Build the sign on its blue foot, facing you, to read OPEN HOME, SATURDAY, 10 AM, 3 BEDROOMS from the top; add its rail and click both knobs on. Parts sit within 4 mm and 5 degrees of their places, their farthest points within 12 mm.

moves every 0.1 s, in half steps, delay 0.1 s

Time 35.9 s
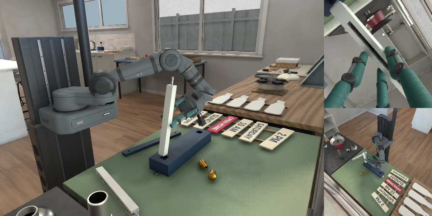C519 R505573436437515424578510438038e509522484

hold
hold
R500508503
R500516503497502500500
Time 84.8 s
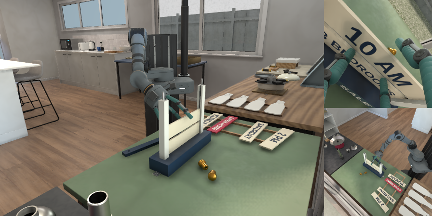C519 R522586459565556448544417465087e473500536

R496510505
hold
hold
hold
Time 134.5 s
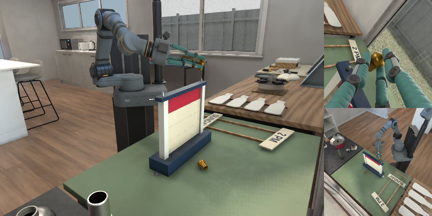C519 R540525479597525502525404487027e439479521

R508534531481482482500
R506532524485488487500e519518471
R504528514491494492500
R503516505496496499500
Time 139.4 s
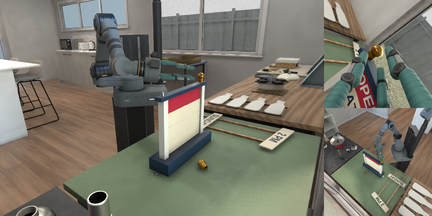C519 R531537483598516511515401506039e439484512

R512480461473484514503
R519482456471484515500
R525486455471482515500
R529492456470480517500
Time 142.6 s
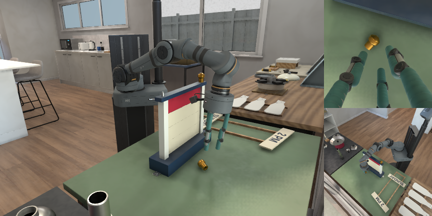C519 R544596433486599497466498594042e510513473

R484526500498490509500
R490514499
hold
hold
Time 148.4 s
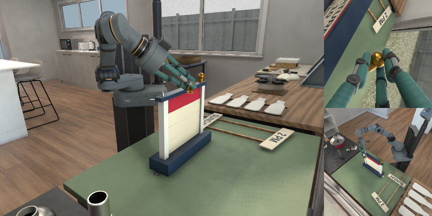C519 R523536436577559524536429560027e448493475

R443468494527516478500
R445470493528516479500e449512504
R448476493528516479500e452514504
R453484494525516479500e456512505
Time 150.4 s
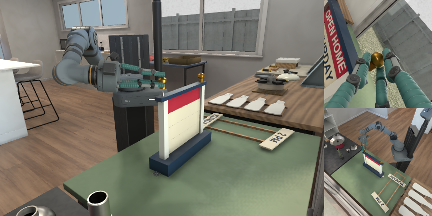C519 R499533432599514510513401504027e426499477

R500514500502500501500
R500516500
R500514500
R500512500
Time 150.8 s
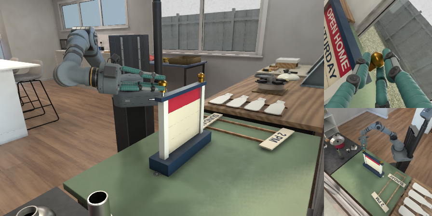C519 R499536432598515510515401502027e426499477

R500512500
R500512500
R500512500
R499512502
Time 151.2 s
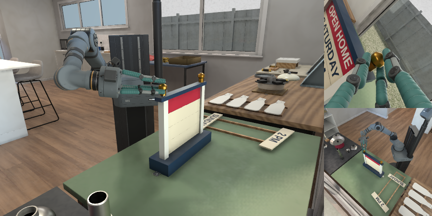C519 R499539432598515510515401502027e426500476

R499514502
R500518500
R501522498
R503528500
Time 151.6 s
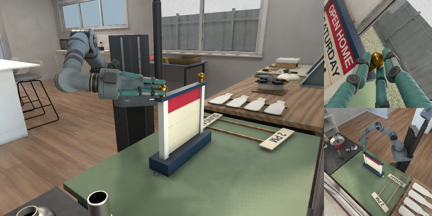C519 R499540432599513510513401502027e426501475

R500532500
R500532500
hold
hold
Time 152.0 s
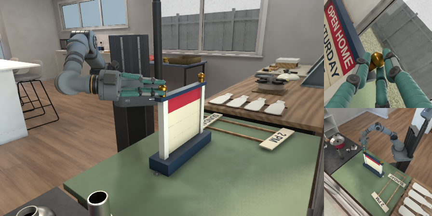C519 R499540432599511509511401502027e425502475

R503540500
R503546500
R502548501
R500544500
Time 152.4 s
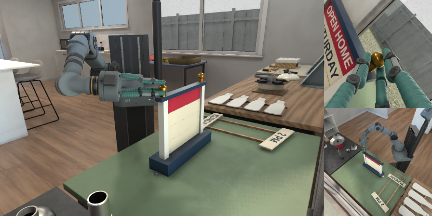C519 R499540432599509509509400502027e425503474

R500524500
R501504498
R501498498
R500494500
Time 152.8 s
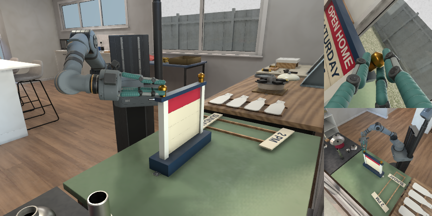C519 R499540432599513510513401502027e426502475

hold
hold
hold
R498504499
R496510499
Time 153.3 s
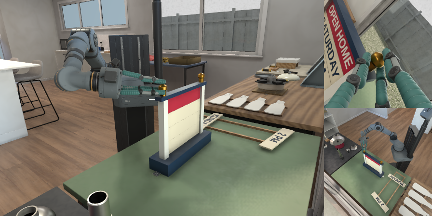C519 R499539432598514510514401502027e426501476

hold
R497506500499500502512
R500504500
R498500499
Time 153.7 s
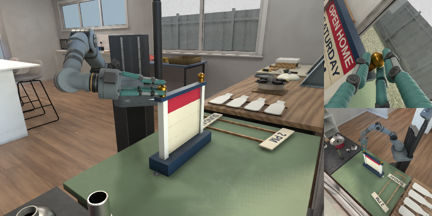C519 R499540432599514510514401502028e425501475

R486494498
R470492498
R453486497
R443476499
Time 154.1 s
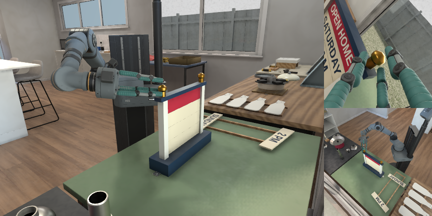C519 R496539431598515510515401502039e424501476

R436462504
R435450508
R441448511
R451454508
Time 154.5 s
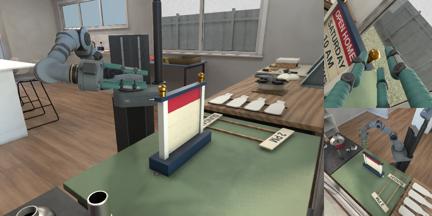C519 R482531432598515510515401502039e417499479

R465466504
R476478503
R490488502
hold
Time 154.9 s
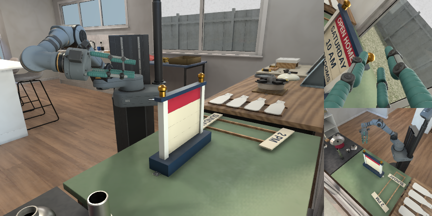C519 R474524434598515510515401502039e413497482

R502500501
hold
hold
hold
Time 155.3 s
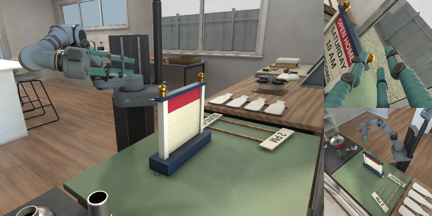C519 R474523434598515510515401502039e413497482

hold
hold
hold
hold
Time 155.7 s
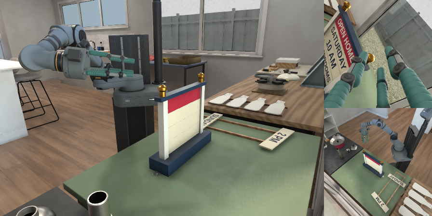C519 R474523434598515510515401502039e413497482

hold
hold
hold
hold
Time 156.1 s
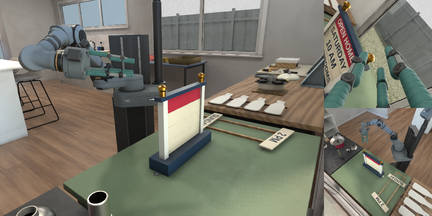C519 R474523434598515510515401502039e413497482

done
